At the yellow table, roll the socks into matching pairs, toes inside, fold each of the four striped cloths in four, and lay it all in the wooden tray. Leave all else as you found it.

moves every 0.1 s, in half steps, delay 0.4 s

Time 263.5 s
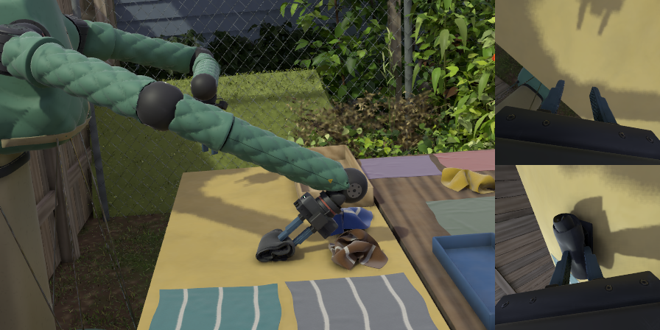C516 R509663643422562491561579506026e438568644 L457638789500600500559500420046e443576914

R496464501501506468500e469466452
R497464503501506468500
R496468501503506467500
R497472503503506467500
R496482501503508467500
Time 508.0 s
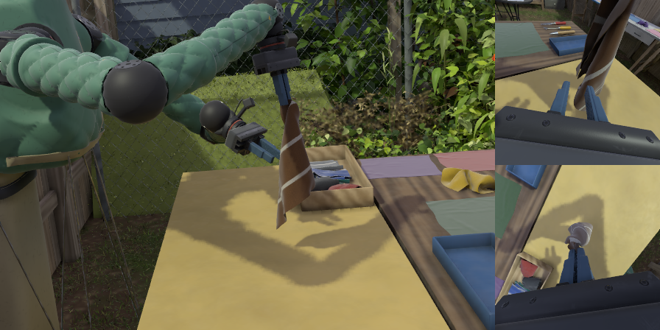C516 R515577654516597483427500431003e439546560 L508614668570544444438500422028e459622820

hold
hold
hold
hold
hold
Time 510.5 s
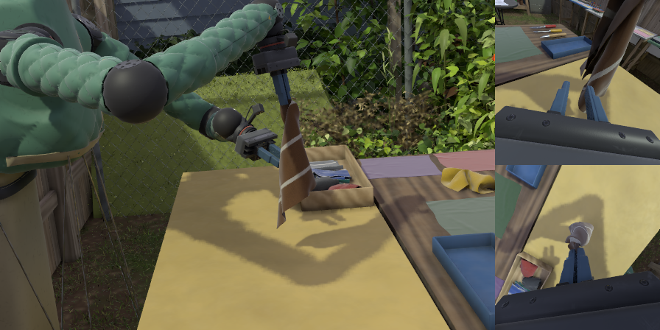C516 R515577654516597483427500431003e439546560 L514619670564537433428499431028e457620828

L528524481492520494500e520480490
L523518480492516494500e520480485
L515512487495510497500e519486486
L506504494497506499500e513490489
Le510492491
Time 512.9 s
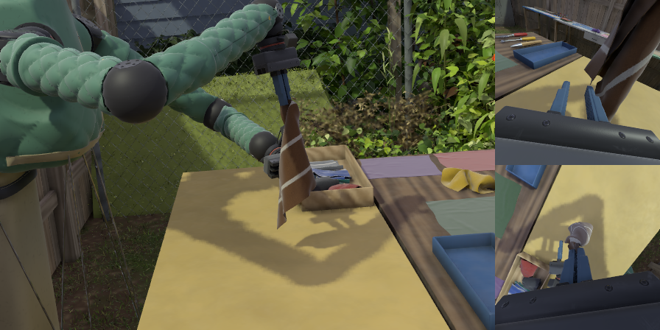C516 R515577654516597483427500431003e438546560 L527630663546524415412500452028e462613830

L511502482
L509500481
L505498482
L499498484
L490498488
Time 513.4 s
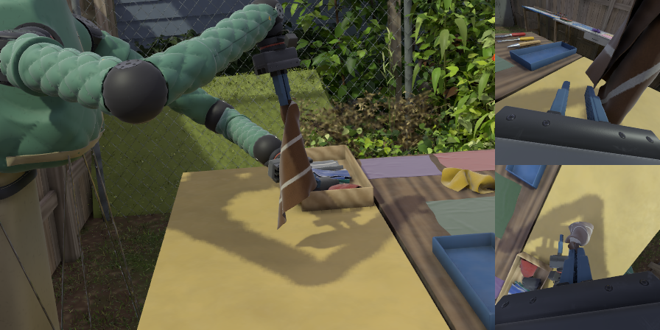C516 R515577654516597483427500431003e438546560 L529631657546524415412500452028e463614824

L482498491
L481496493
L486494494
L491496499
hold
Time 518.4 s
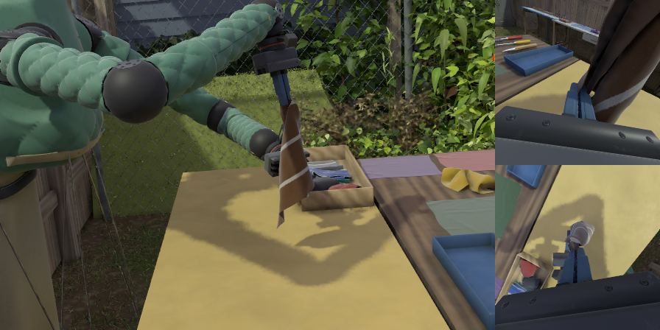C516 R515577654516597483427500431003e438546560 L527625651546524415412500452002e465614819

R496496501500486500500 L501494510504502501500e522466504
R496496501500476500500 L505490515507504502500e530450509
R496498501501470502500 L506490519508504504500e535440512
R496498499501468502500 L505490522508504504500
R496498499503468501500 L505490522510504505500
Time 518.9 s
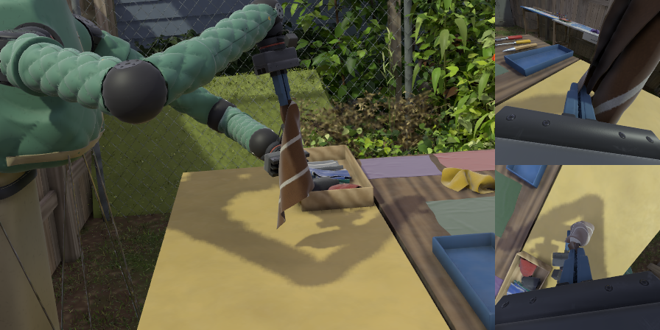C516 R515577654516597484429500429003e438546560 L527625652546525415412500452002e466613820

R497498499502468499500 L505488522510504505500
R497498499500468500500 L505488523509504503500
R496500499500468500500 L503488524509504503500
R496500499501468502500 L503486524510504505500
R497500499501468502500 L503486524510506505500
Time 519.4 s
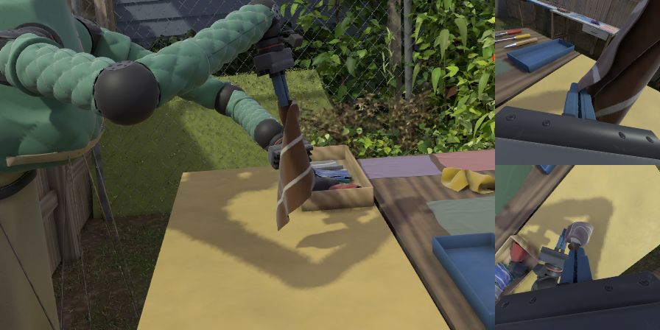C516 R515577653518598490451500413003e435546557 L529623656542533416411500455002e472600825

R497500499501468502500 L506486525512506505500
R498500501501468502500 L504486526514506506500
R498500501499468503500 L503486529516508505500
R497502499499470503500e500500500 L503484529516508505500
R499502498499470503500 L503484529516508505500
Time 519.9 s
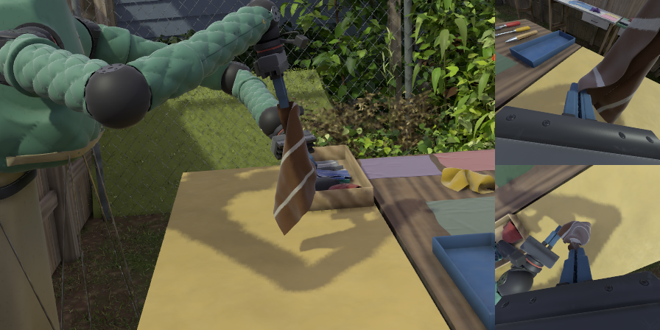C516 R515578652520598496478500402003e431547554 L530620662538541417409501459002e479582829

R499502498501468502500 L503484530519508507500e527350473
R499504498501468502500e503508503 L503482530519508507500e524342463
R499504498499468503500 L503482530519508507500e517340453
R500502500499468503500 L501482529516508505500e509346447
R501504502501468502500 L500482534516506505500e503370449
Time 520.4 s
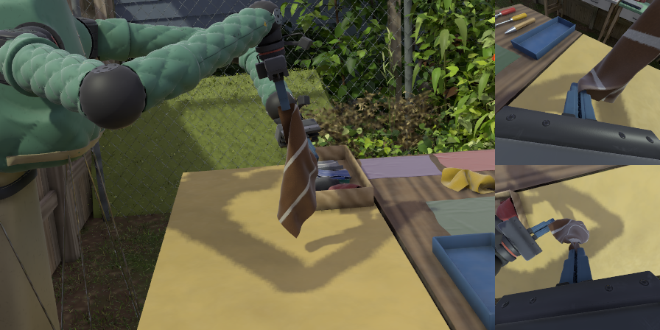C516 R515579652518598501507499400003e429546553 L532617669531554422406502465002e485556831

R501508502501468502500 L500482534516506505500e499414465
R503504501499470503500 L499482530516506505500e498454482
R503506501499468503500 L496482528518508505500e499488496
R503506501499468503500 L496482526520510504500e501512504
R503506501497470503500 L496482526520510504500e502518506
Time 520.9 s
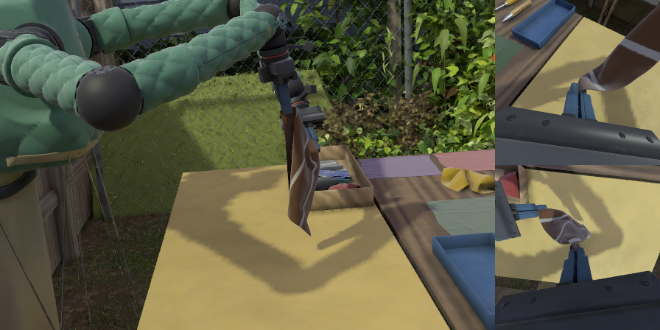C516 R515582651515599506536500407003e428547552 L534613677523567429404501470002e487520825

R504506501497470503500 L495480525520510504500e503512497
R506508500497468503500 L496480526522510504500
R508508500496468501500 L497480524522510504500
R511508501496468501500 L497480524524512503500
R513510500496468501500 L497480524524512503500
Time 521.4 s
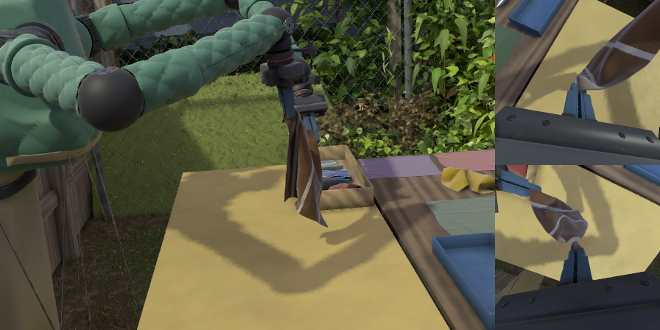C516 R517584650510599507561500420003e428547552 L534609684515579440402502478002e486510824

R513510500497468503500 L498478526523512501500
R513512500497468503500 L498478526521510502500
R515512502496470501500 L496480526522510504500e504486472
R515514502496470501500 L496480528522510504500
R515516502496468501500 L497480530523510501500
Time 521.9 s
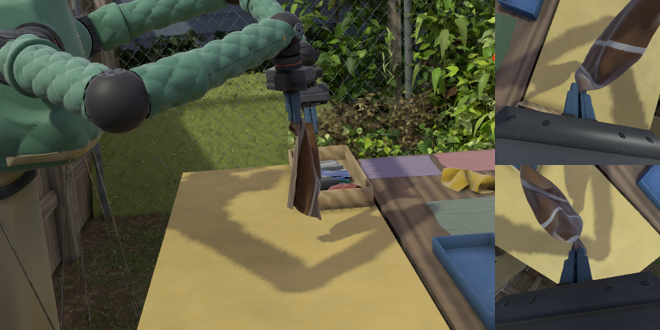C516 R520587650506600507581499441003e431549554 L534605690507590456401502489002e485506823

R515520502496468501500 L496482535525510500500
R516524505494470502500 L497484537527510500500
R518530509494470502500 L496482541529508499500
R518532511494470500500 L496484541529508499500e501476462
R514526512494476500500 L496486535523506499500e502484466
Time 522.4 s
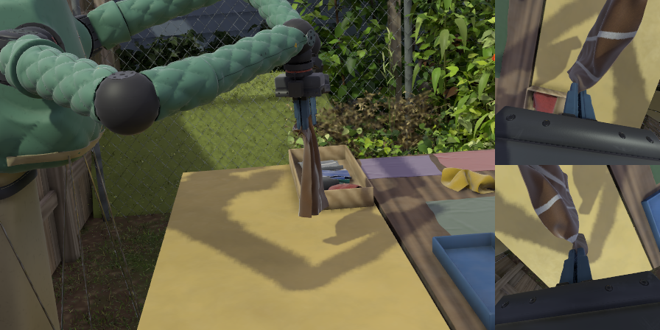C516 R525592649502600505594500467003e434550557 L534600697501597475400501498002e484499819

R509516510496484499500 L496490526516504499500e504494472
R504508505498490501500
R499500504500496500500 L496494508
hold
hold
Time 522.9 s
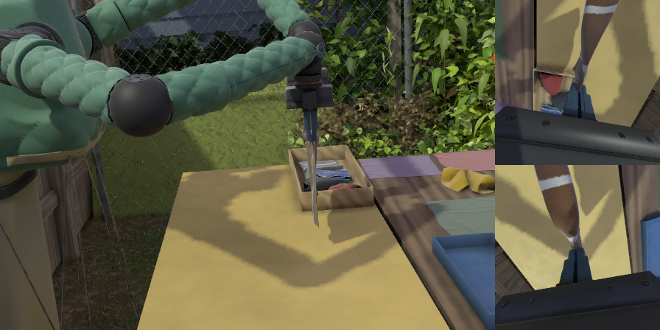C516 R529600651500600500600500491003e439553562 L533597706500600497400500505002e483490814

hold
hold
R498496501
hold
R500506500499500498500 L502506499501502497500
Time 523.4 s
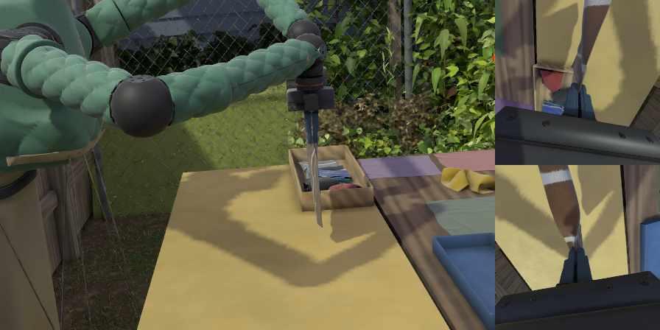C516 R530601652500600500600500494003e440553562 L533597707501600500400501506002e482489813

R506522498498500494500e506508506 L508522498501502496500
R508540493499500490500 L510540497500500492500
R508550491500500485500 L508552498498500488500e515530474
R496550495499500484500 L497550499499502484500
R483540499499500484500 L484540501499502484500
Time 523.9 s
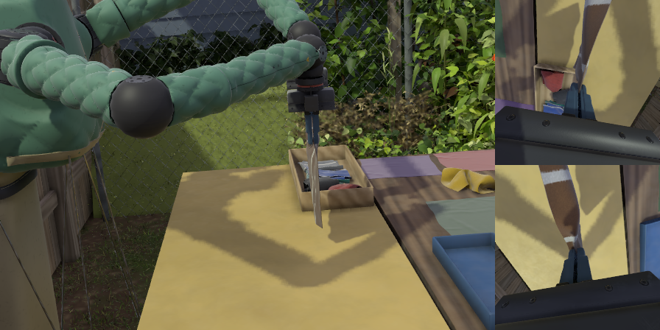C516 R530602651501600500600499494003e440553562 L534598707502600500400502506002e483489812

R465528503500500485500 L464528505499500484500e507516496
R445522507498500486500 L440522508499500484500e508528512
R435520508498500488500 L429522508497500484500
R434522510498500488500 L429524508498500486500
R437526507499500490500 L435528508500500487500
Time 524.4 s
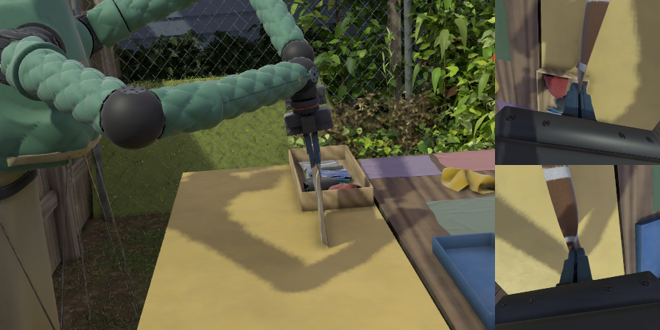C516 R531614649512599499599488494003e435558559 L534610706512599500401512507002e484491809

R443530505500498492500 L439532507501500489500e512534498
R447534504500498494500 L443534505500500492500e516554510
R449534505501500496500 L445536507500500492500e515550502
R450534507501500496500 L448538508499500490500e513534488
R449536505500500494500 L445540507498500488500
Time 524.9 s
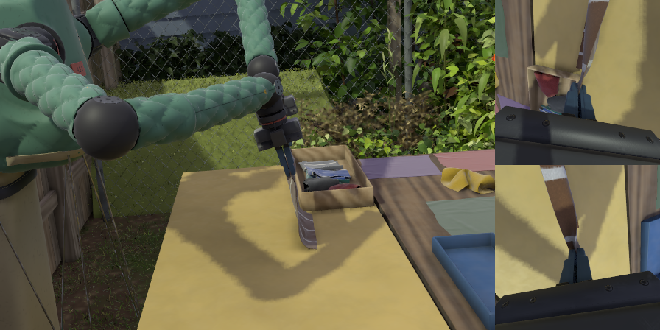C516 R515620651523597498597477494003e425560552 L518616708525597499403525507002e484491811

R449538505498500494500 L447540506499500490500
R451538505499500496500 L447542506500500492500
R456538506e489510497 L452544507500500492500
R458540505 L454544506500500492500
R458542505499500503500 L454546506500500492500
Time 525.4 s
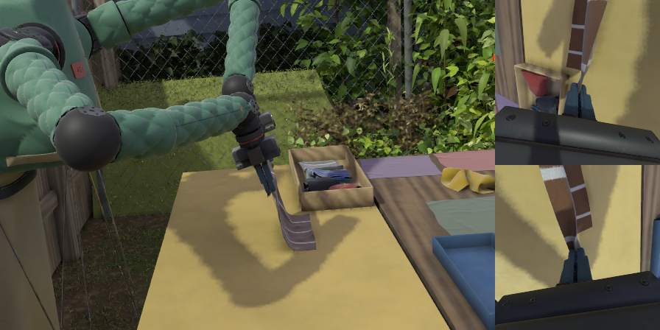C516 R501632651529596499596471494003e416564548 L502628708535594498406535506002e486500811

R458544505 L456546506498500494500e514576498
R458544505501500502500 L454548506498500494500e513594507
R460544506501500502500 L456548507500500492500e511580496
R460544506500500506500 L454550506500500492500
R461542504501500510500 L455548504500500494500
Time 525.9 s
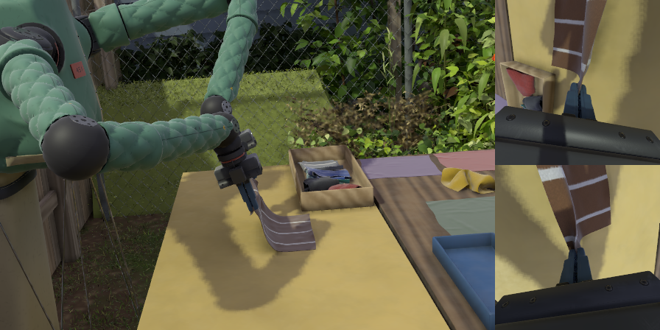C516 R490643652529596498596471495003e412567546 L490640709541591498409541506002e490510807

R461544504502500514500 L455550504500500494500e506578492
R463546503501500516500 L458550505500500492500e500600508
R464546505500500521500 L461550508498500492500e498590507
R466544506501500525500 L463550508498500492500e496578495
R472536505501500525500 L468540504500502492500e492580502
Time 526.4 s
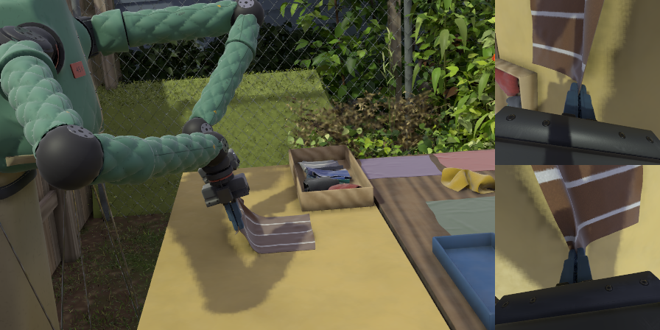C516 R481654653525597499597475494003e408571546 L480652710546589498411546506002e492529806

R480528502500500521500 L475528501500500494500e491570511
R486516502500500515500 L484518503e493546511
R494504502 L494506502499500498500e497518505
hold
hold
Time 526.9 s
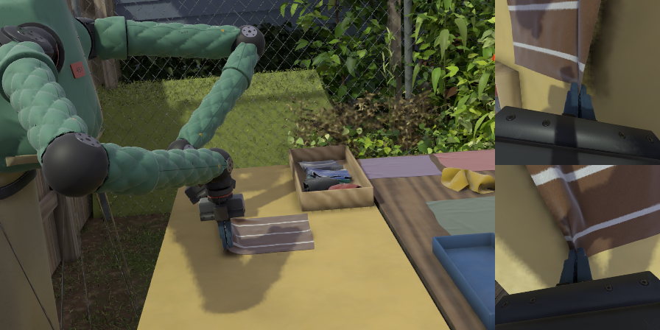C516 R472667653504600500600496494003e410575548 L470666711552585497415552506002e492551806

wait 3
R499500503 L499498503
hold
L499498503
hold
hold
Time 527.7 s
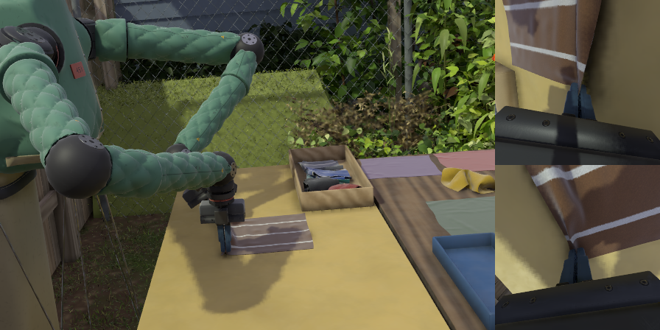C516 R471669653500600500600500494003e411577549 L469668711553585497415553506002e491558808

L494494502500500500518
L489492504
L484490503498500501500
L480488502
L478484503499500503500
L478484503501500504500
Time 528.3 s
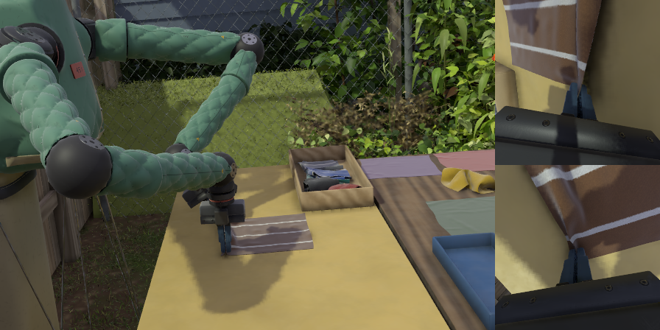C516 R471669653500600500600500494003e411577549 L469668711553585497415553506004e491558808

L482488503
L487492504501500502500
hold
hold
hold
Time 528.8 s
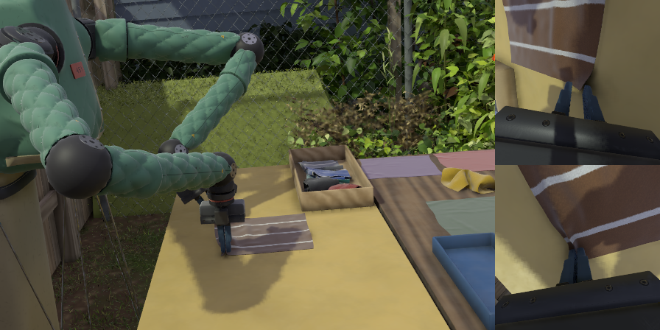C516 R471669653500600500600500494003e411577549 L464665711551586497414551506020e491557808

R498498501
R498502501
R496504501
R497502503
hold
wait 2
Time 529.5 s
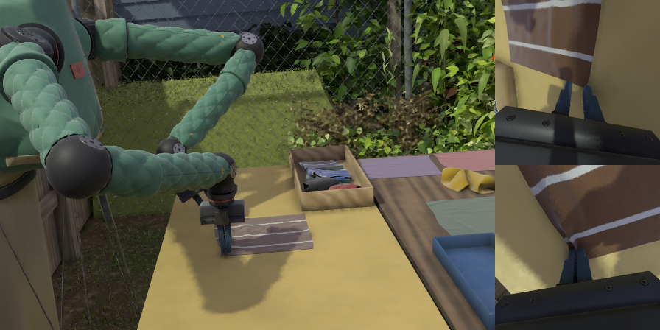C516 R471669653500600500600500494003e411577549 L463664711550586497414550506020e491557808

R496498501500500500535
R490498501
R484498501
R484498501
R484498503
R484498503
R488498502 L498498501
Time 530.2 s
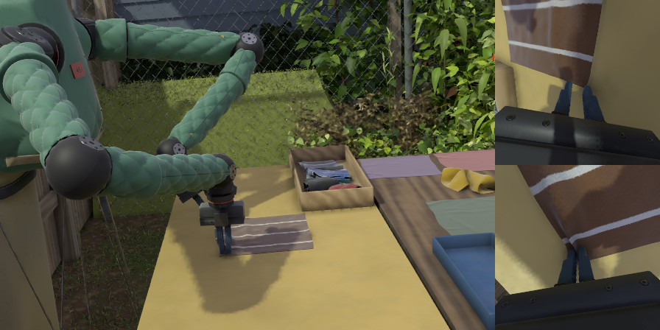C516 R470670653500600500600500494006e411577549 L463664711550586497414550506020e491557808

R492498502
hold
hold
hold
R499484503 L505486503500498508500
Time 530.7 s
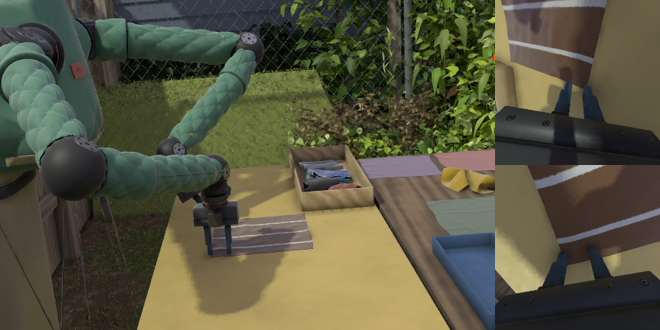C516 R466670653500600500600500494038e409577548 L463664711550586497414550506020e491557808

R501470502 L513476502501498516500
R501464502499498498500 L517470501500498519500e500460525
R499466503 L515472502499498517500e500460521
R499478503 L509482501501498510500e500480515
Le501492504
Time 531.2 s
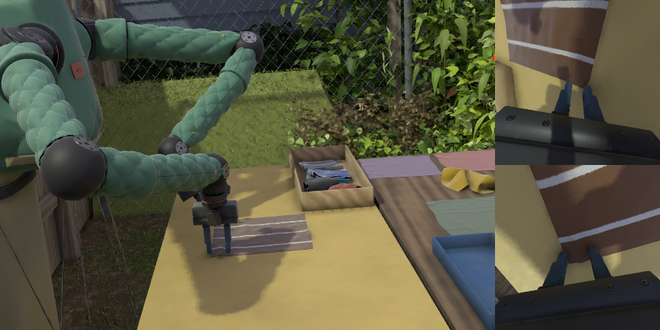C516 R466669653500600500600500494038e409577548 L463664711548588497413548505020e491557809

hold
hold
R511488501500500500508 L515496502500498508526
R523480501500498500500 L534492500501498516500
R540476502500496500500 L552492498501498525500
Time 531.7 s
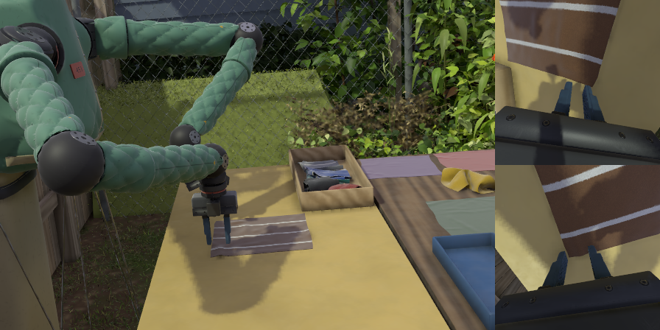C516 R467663653501600500600499495038e408575547 L466659711538593498408538504020e491549814

R553478502500496500500 L562494497501496529500
R559486502500496500500 L564496497499496530500
R564492503500496500500 L564500497498496528500e497492511
R563502501500496500500 L562508497499496523500
R559510502499496498500e541504525 L558516497500498519500
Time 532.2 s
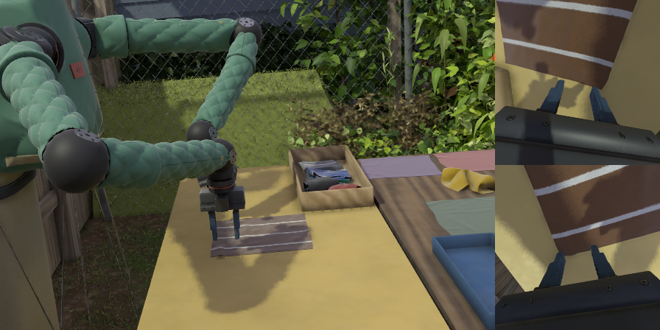C516 R473660653500600500600500496046e411574548 L475658711525597500403525503046e490546817

R549512501499496498500e537506524 L546520498500498515500
R535508504 L529516499501498510500
R518504503 L513508500
R504500501
hold
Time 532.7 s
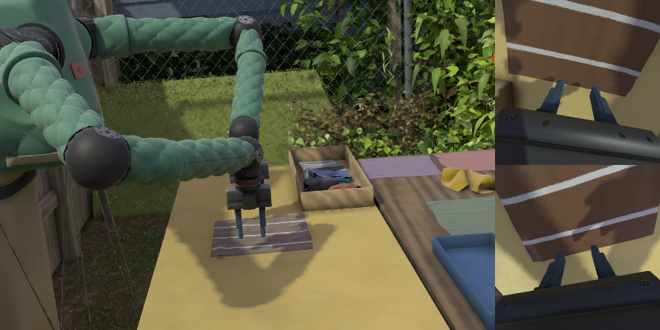C516 R489661654500600500600500500046e419574552 L491661710503600500400503500046e489544821

hold
R499504503 L499506503
R499512503 L499514503
R499522503 L499522503498502501500
R499524503 L501524502
